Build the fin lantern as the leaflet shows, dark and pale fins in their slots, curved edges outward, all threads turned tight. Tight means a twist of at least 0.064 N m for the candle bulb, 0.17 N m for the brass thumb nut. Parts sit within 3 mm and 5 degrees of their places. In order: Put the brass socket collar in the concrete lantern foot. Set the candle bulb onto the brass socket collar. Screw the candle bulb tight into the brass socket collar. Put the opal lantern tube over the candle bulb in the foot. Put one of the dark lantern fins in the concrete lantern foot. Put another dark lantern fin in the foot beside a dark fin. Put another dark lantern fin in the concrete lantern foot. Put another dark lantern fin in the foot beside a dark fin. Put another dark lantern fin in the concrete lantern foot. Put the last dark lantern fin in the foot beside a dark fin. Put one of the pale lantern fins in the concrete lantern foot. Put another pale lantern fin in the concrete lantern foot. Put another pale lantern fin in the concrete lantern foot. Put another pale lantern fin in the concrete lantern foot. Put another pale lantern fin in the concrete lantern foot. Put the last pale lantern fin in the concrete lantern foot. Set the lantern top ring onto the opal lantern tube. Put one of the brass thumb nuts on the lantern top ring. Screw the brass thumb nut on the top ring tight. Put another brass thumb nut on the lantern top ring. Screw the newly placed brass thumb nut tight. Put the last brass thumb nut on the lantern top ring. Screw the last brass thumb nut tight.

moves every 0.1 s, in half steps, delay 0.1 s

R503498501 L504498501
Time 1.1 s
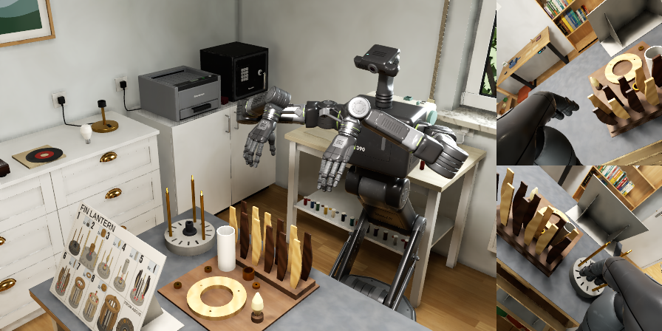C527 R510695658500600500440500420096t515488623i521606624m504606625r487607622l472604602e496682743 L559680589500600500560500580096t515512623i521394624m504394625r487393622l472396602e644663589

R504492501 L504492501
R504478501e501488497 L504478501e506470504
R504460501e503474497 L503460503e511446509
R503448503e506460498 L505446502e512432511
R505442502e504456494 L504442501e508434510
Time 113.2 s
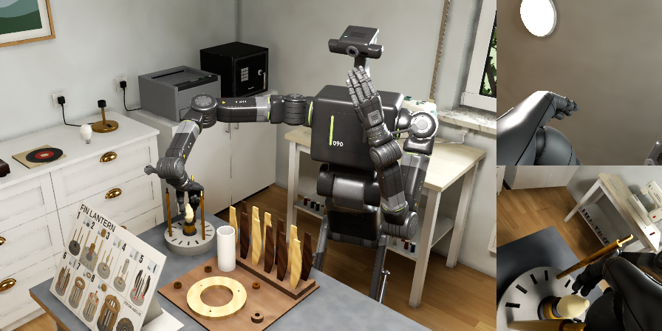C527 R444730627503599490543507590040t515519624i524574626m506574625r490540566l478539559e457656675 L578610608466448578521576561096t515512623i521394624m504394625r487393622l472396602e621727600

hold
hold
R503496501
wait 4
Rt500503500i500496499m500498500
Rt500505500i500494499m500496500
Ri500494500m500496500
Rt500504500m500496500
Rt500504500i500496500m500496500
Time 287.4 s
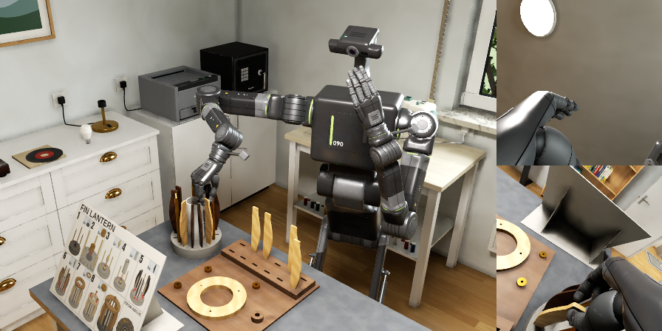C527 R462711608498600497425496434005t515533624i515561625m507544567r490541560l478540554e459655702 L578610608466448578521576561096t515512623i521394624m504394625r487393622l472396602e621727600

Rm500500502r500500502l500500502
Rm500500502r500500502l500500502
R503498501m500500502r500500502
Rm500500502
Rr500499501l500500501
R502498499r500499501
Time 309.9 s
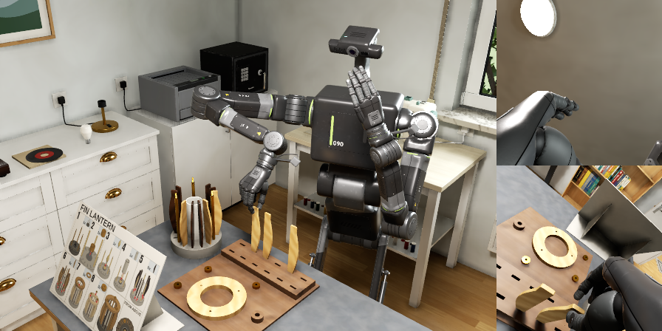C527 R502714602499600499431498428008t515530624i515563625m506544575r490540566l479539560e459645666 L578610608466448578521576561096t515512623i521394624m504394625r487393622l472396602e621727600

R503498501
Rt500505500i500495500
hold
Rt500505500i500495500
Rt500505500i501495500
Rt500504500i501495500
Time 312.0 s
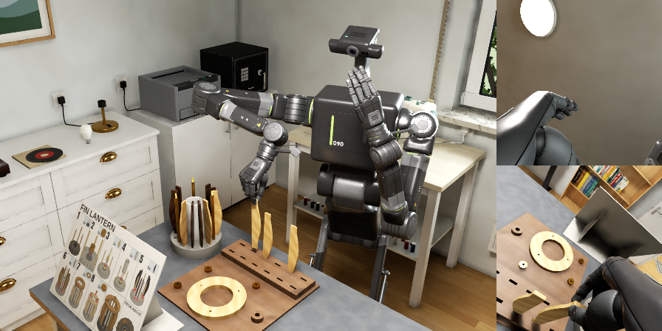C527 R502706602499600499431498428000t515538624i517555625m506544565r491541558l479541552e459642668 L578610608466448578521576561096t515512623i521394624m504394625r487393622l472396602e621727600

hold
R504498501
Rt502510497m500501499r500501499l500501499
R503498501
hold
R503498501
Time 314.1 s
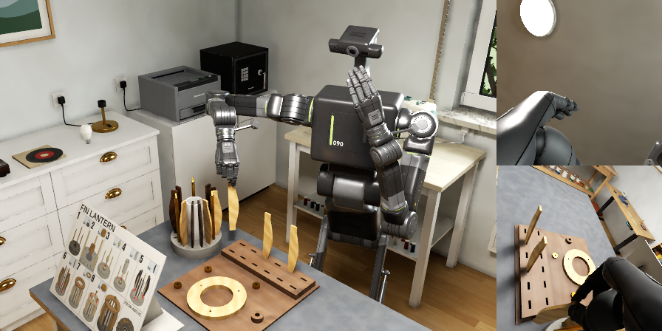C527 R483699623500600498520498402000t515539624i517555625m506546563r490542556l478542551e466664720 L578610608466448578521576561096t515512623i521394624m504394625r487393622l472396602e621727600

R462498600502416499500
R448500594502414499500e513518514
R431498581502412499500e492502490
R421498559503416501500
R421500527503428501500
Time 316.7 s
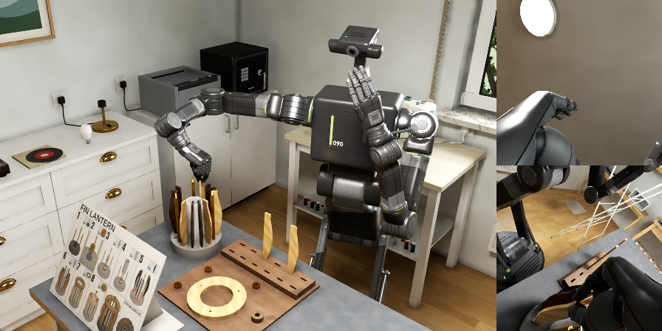C527 R455706639502600499595498468000t515539624i517555626m506546563r490542556l478542551e463660713 L578610608466448578521576561096t515512623i521394624m504394625r487393622l472396602e621727600

hold
hold
R502498499t503510497r500501500
hold
hold
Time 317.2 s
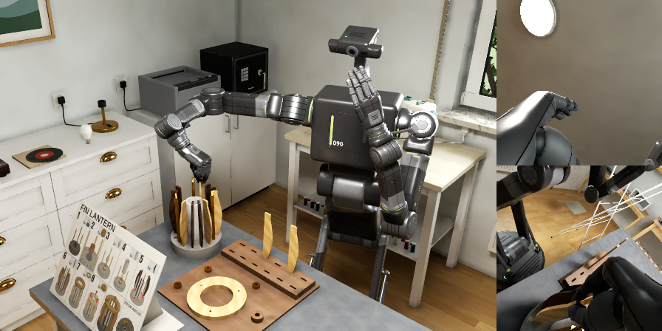C527 R455707639502600499595498468000t516539624i517555626m506546563r490543556l478542551e463660713 L578610608466448578521576561096t515512623i521394624m504394625r487393622l472396602e621727600

R504504499
R506512498
R506514498
R504512499
R504506499
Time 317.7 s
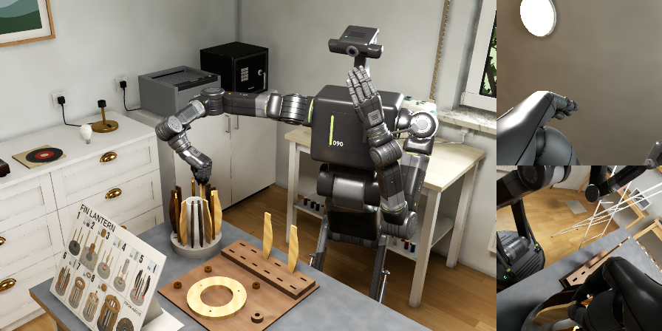C527 R456710639502600499595498467000t516539624i517555626m506546563r490543556l478542551e463660713 L578610608466448578521576561096t515512623i521394624m504394625r487393622l472396602e621727600

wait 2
R502500499
hold
Rt501505499i500494499
Rt500499500i500499500
Ri500501500
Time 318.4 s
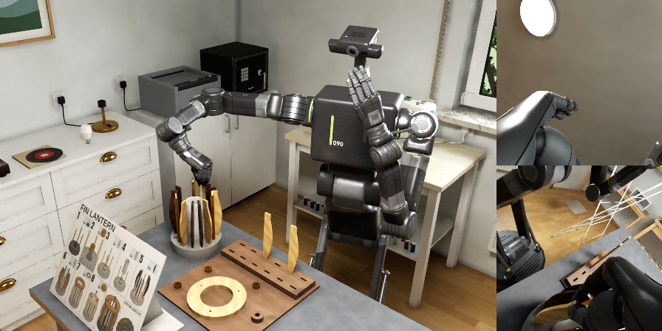C527 R456710639502600499595498468000t515538624i516555626m506546563r490543556l478542551e463660713 L578610608466448578521576561096t515512623i521394624m504394625r487393622l472396602e621727600

Rt500498499i500502499
Rt500499500i500503500
Rt500498500i500503500
Rt500497500i500503500
Ri499503500m500500503r500499504l500499501
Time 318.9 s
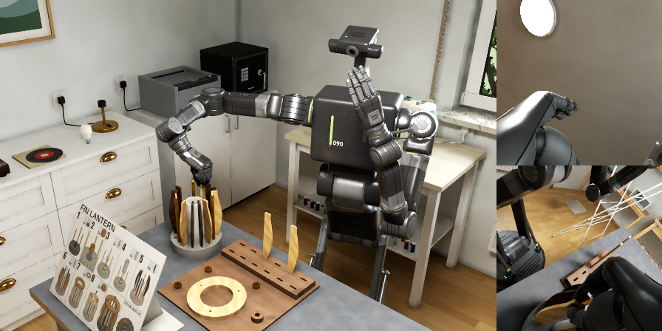C527 R456711639502600499595498468001t515535624i516558626m506546563r490543556l478542551e463660713 L578610608466448578521576561096t515512623i521394624m504394625r487393622l472396602e621727600

Rt500498500m500498506l501498505
Rm500498508r500497504l500498504
Rm500499504r500499505l501498506
Rm500500502r500499505l500500503
Rm500500502l500500503
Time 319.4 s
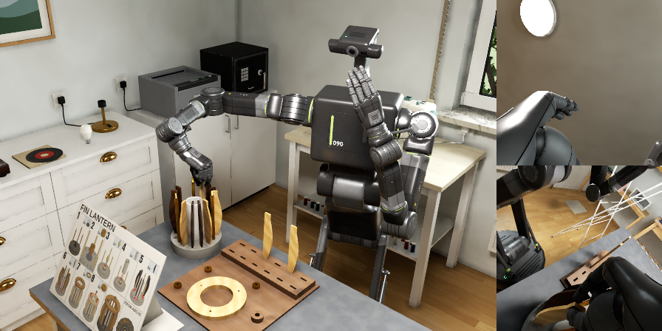C527 R456711639502600499595498468004t515533624i516561626m506544570r490540562l478539556e463660713 L578610608466448578521576561096t515512623i521394624m504394625r487393622l472396602e621727600

Rl500500502
Rm500500502r500500502
Rm500500502
Rm500500502l501500501
R500492500m500500502
R500468500
R505440496500498500500
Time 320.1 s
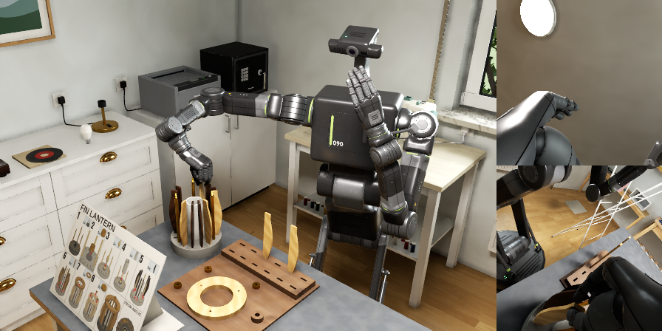C527 R456710639502600499595498468004t515533624i516561626m506543574r490540566l479539559e463660713 L578610608466448578521576561096t515512623i521394624m504394625r487393622l472396602e621727600

R521426482503490501500
R540430467503478501500t500499500i500501500
R561460449501466502500
R578488437501458502500
R588502430501452502500t500499500i500501500e483450413
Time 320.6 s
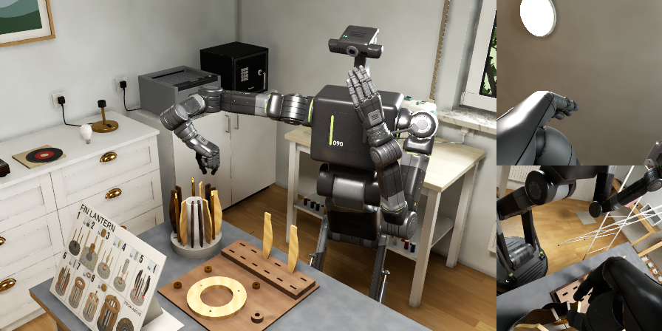C527 R464696632500600499599499485005t515532624i516561626m506543574r490540566l479539559e460655706 L578610608466448578521576561096t515512623i521394624m504394625r487393622l472396602e621727600

R590502429501452502500t500499500i500501500
R588498430499452503500
R590500431499450503500t500499500i499502500
R590500429499450503500e508460383
R590502429498452501500t500499500e518460382
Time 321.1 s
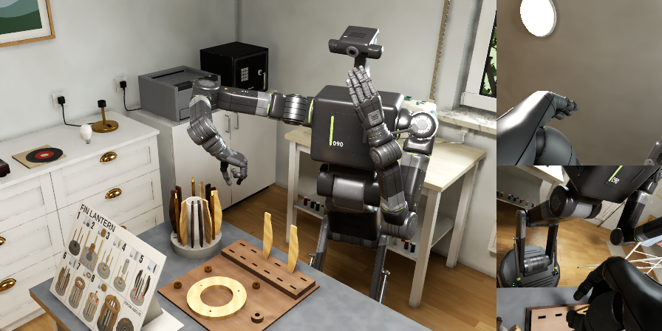C527 R487697614498600500596502528007t515531624i515562626m506544574r490540566l479539560e458644682 L578610608466448578521576561096t515512623i521394624m504394625r487393622l472396602e621727600

R588508431498452501500i500501500
R587516434498452501500
R582526438499454503500
R573532443498458501500e544504394
R550538462498472501500e533506429
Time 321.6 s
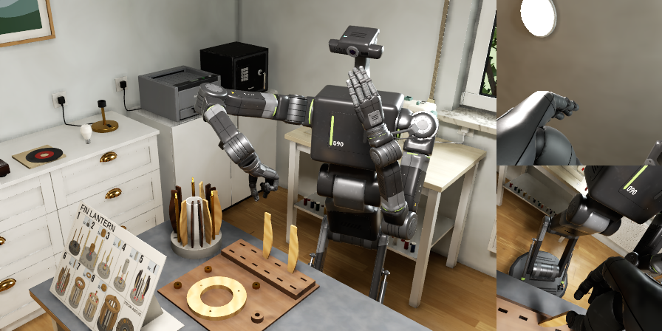C527 R508701597497600498576503565008t515530624i515563626m506544574r490540566l479539560e465638651 L578610608466447578521576561096t515512623i521394624m504394625r487393622l472396602e621727600

R526540483498486501500
R508526497
hold
R501498502
hold
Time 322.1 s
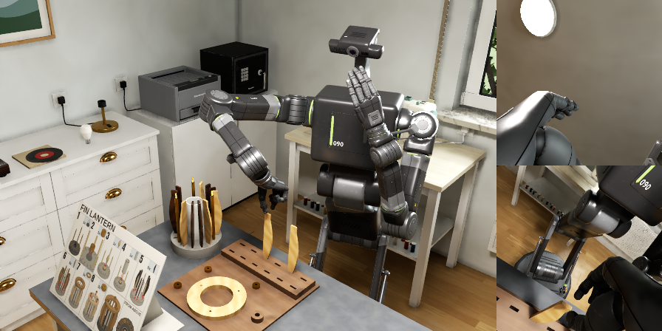C527 R513708593497600497569504572008t515530624i515563626m506544574r490540566l479539560e470640641 L578610608466448578521576561096t515512623i521394624m504394625r487393622l472396602e621727600

hold
R502512499502500499500
R501524497
R499530498502500499500
R500526500
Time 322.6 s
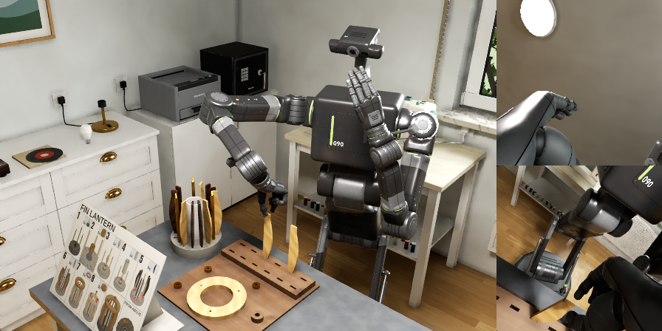C527 R513711593498600498569503572008t515530624i515563626m506544574r490540566l479539560e470642640 L578610608466447578521576561096t515512623i521394624m504394625r487393622l472396602e621727600

R503516501
hold
hold
R503496501t500502500i500497500
Rt500504500i500494500
Rt500504500
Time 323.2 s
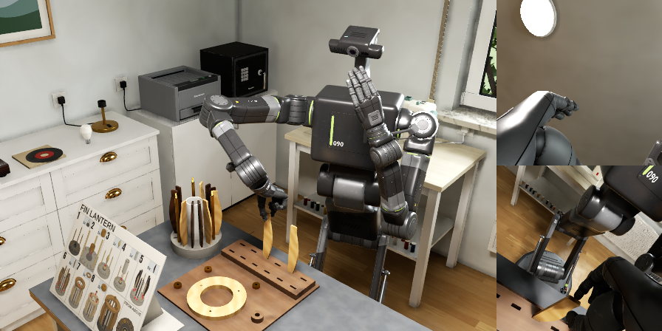C527 R512714592498600499569503572008t515530624i515563626m506544574r490540566l479539560e470644639 L578610608466448578521576561096t515512623i521394624m504394625r487393622l472396602e621727600

Rt500504500i501494500
Rt500504500i501494500
Rt500504500i501494500
Rt500504500i501495499
Rt500502499
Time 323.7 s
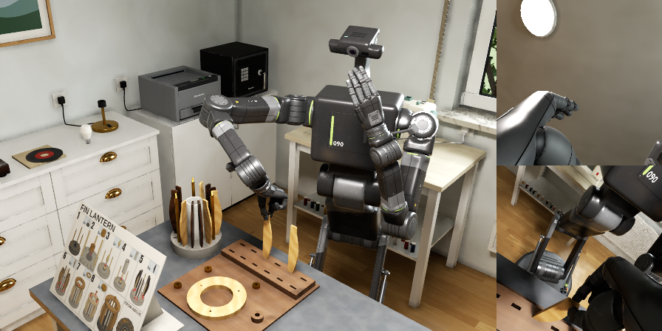C527 R512714592498600498569503572000t515536624i516555626m506544574r490540566l479539560e470644639 L578610608466447578521576561096t515512623i521394624m504394625r487393622l472396602e621727600

Rt501506498i501492497m500500498r500500498l500500499
Rt501510496i501489496m500500497r500500497l500500497
R503496501m500500497
R503480501t501510497m500500497r500500497
R503464501i502490496m500500497r500500497l501500498e500482506
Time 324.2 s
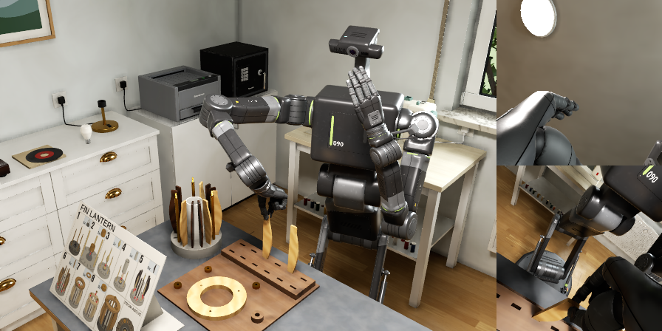C527 R512714592498600499569502572000t515537624i516553626m506544571r490540564l479540557e470644639 L578610608466447578521576561096t515512623i521394624m504394625r487393622l472396602e621727600

R503458503m500500497l501501498e502476506
R505464502m500500497r500500497l501501498e502480506
R505476502m500500497r500500497l500500498
R503488501
Rm500500497r500501497l500500498
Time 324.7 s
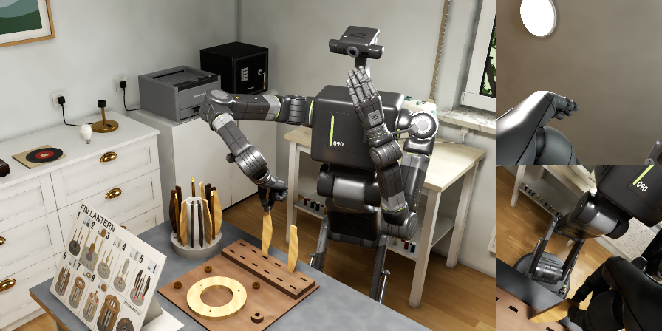C527 R513706593498600498569503572000t515537624i517553625m506544567r491540560l479540554e470640640 L578610608466448578521576561096t515512623i521394624m504394625r487393622l472396602e621727600

hold
hold
R484488522500502500500m500501498r499501499l500501499
R462476545499508498500
R442474566499534498500e455494602
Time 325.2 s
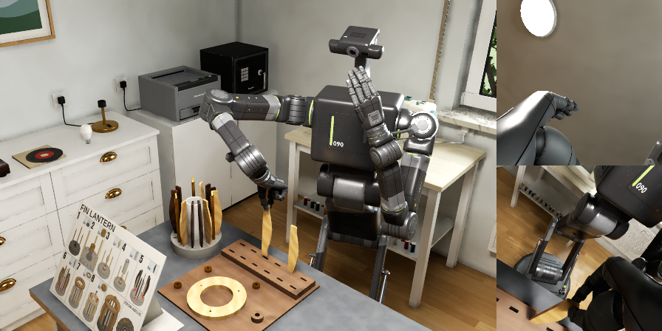C527 R510705595498600499570502571000t515537624i517553625m506544563r490541557l479541552e467639646 L578610607466447578521576561096t515512623i521394624m504394625r487393622l472396602e621727600

R435480582500562500500r500501499l500501499e450500638
R437486587502586499500e454518662
R441490586502596499500e467538681
R442492583502602499500e486556687
R444492583501602497500e508574683
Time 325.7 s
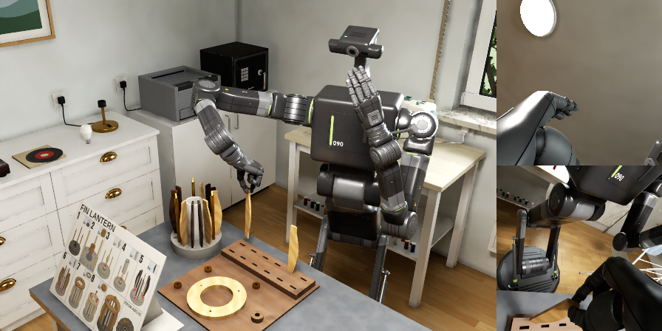C527 R494701615498600500599502515000t515537624i517553625m506545563r490542556l478542551e458646687 L578610608466448578522576561096t515512623i521394624m504394625r487393622l472396602e621727600

R446492582499602498500
R444494583500602500500
R442494583502602499500
R441492582502602499500e583604624
R438494578502604499500e590594602
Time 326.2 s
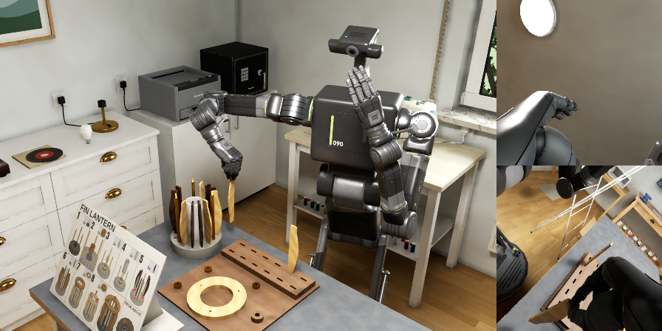C527 R480700634500600500579500439000t515537624i517553625m506545563r490542556l478542551e467666720 L578610608466448578521576561096t515512623i521394624m504394625r487393622l472396602e621727600

R434494571500604500500t502510497r500501500e587572582
R423496558500602500500e571542560
R414498546502602499500e553524543
R406498528503604501500e530508526
R405498512501604502500e507492508
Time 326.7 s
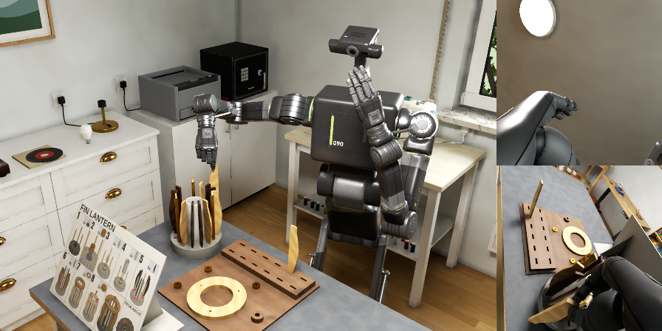C527 R460699652501600499491500400000t515537624i517553625m506545563r490543556l478542551e487683741 L579610608466448578521577561096t515512623i521394624m504394625r487393622l472396602e621727600

R402498491501602502500e480480492
R407498475501598502500e454466471
R425500454501588504500e438456454
R452502440501572504500
R490504434501542504500
